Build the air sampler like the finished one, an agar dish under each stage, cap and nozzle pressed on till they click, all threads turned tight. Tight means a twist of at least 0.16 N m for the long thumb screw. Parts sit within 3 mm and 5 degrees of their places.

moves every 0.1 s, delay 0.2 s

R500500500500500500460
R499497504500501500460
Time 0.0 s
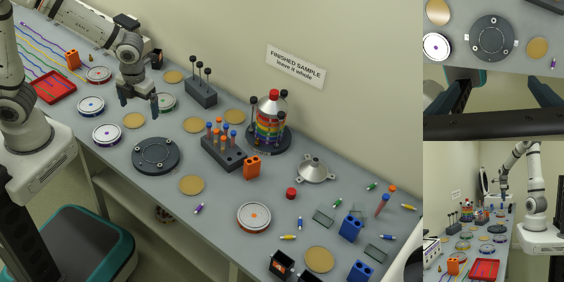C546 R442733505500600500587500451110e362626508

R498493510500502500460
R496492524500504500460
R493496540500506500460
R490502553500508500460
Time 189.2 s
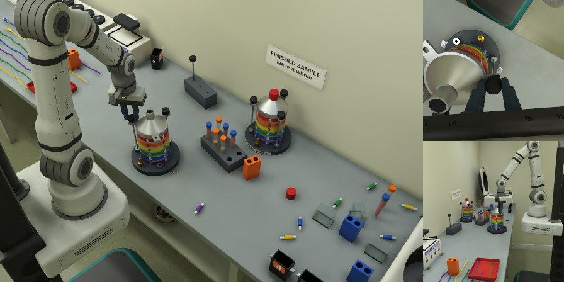C546 R431756520501600502401501516032e407626462

hold
R500499500500488500500
R500499500500465500500
R500499500500448500500
R500499500500442500500
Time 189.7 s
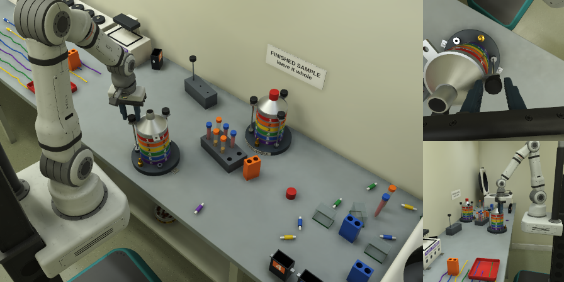C546 R431756520501600502400501505034e407626462

R500499500500441499500
R500500500501440500500
R499500500500440500500
R500500500500441500500
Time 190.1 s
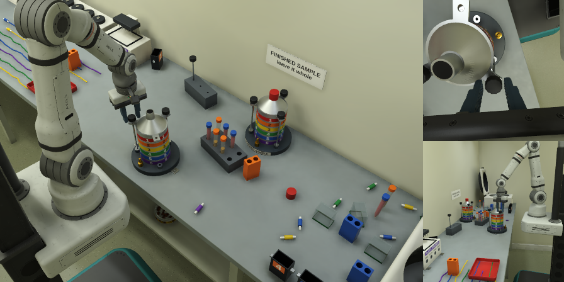C546 R431755520500600502428501431034e407626462

R500500500500441499500
R500500499500441500500
R499500499500440500500
R500500500500441500500
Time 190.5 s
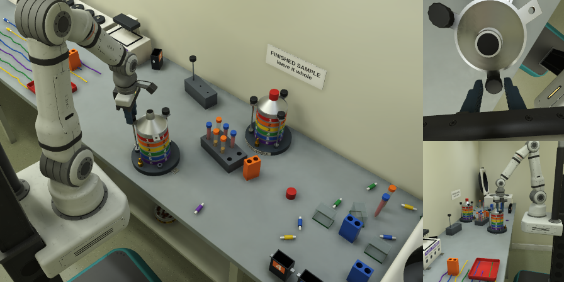C546 R431755520498600501503501400034e408626463

R500500500500441500500
R500500500500441500500
R500500500500440500500
R500499499500440499500
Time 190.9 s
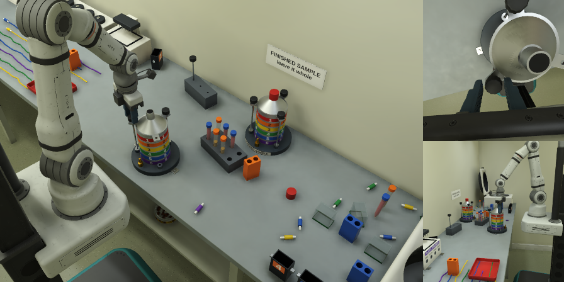C546 R431755519498600499576501435034e408626464

R500499499500441499500
R500500500500441500500
R501500500500441500500
R501500500500441500500
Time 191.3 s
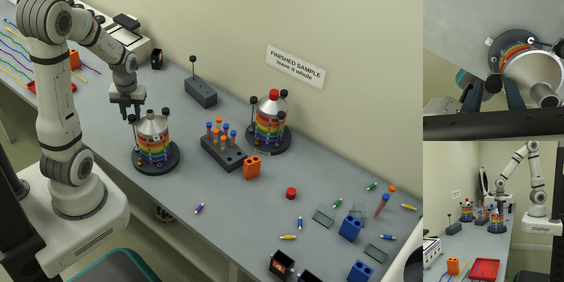C546 R431755519499600498600501503034e408626464

R500500500500441500500
R500500500500441500500
R501500500500441499500
R500499500501441499500
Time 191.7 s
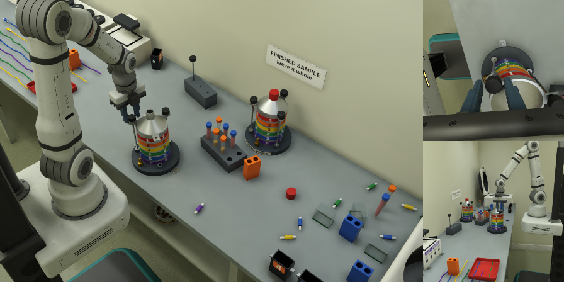C546 R431755519501600498557501582034e408626464

R500500500500441500500
R500500500500440500500
R500500501500440500500
R500499500500441500500
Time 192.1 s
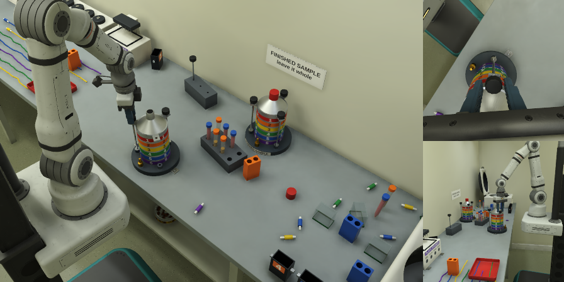C546 R431755519502600499477501597034e407626463

R500500500500454500484
R500500500500475500500
hold
hold
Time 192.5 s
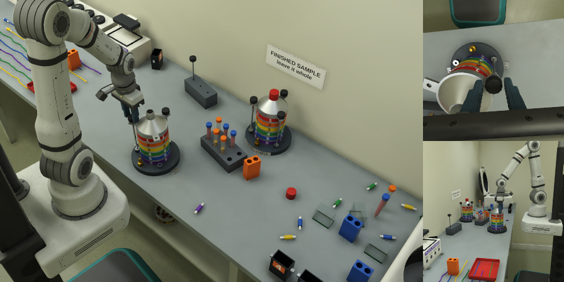C546 R431755520502600501419501558028e407626462

hold
hold
R500500500500513500490
R500500500500535500500
R500500500500552500500
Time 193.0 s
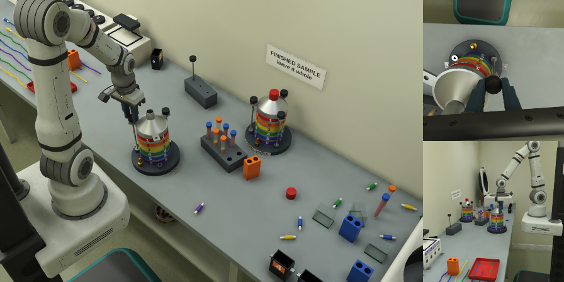C546 R431755520502600501418501557025e407626462

R500500500500559500500
R500500500500560500500
R500500500500559500500
R500500500500559500500
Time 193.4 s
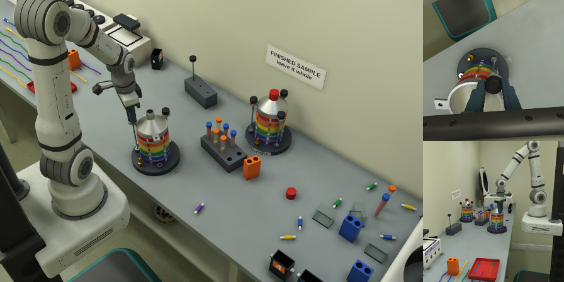C546 R431755520502600499475501597025e407626463

R500500500500560500500
R500500500500560500500
R500500500500559500500
R500500500500559500500
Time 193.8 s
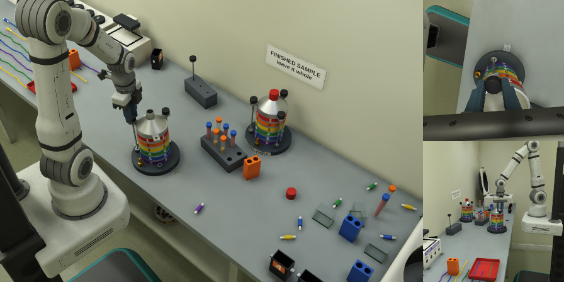C546 R431755519501600498556501583025e408626464

R499500500501560500500
R499500500501560500500
R499500500500559501500
R499500500500559501500
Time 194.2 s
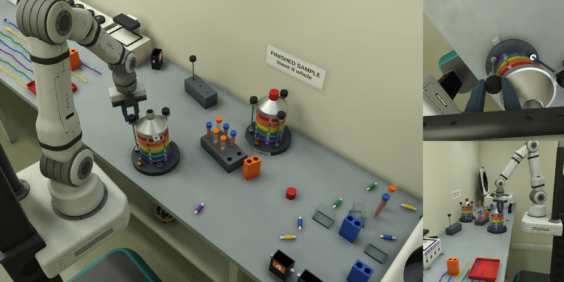C546 R431756519500600498599501514025e408626464

R499500500500559501500
R499500500500560501500
R499500500501560501500
R500500500501560501500
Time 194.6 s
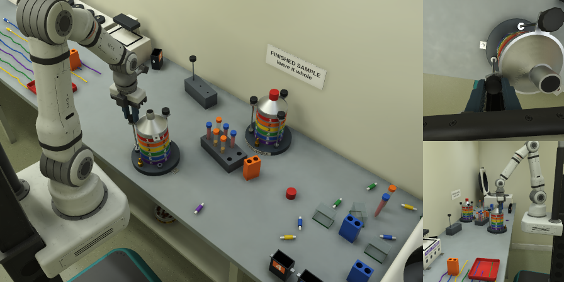C546 R431756519498600499577500437025e408626464

R500500501501559501500
R500500501501559501500
R500500501501559500500
R500500501501560500500
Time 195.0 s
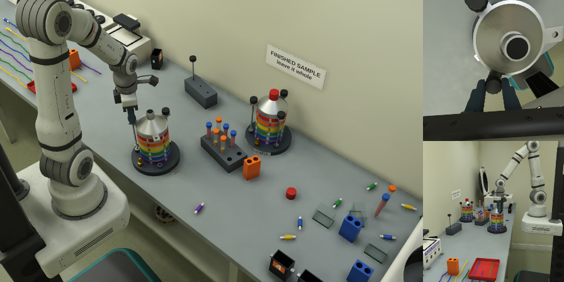C546 R431756519498600500504500400025e408626463

R500500501501560500500
R500500501501559500500
R500500500501559500500
R500500500501560500500
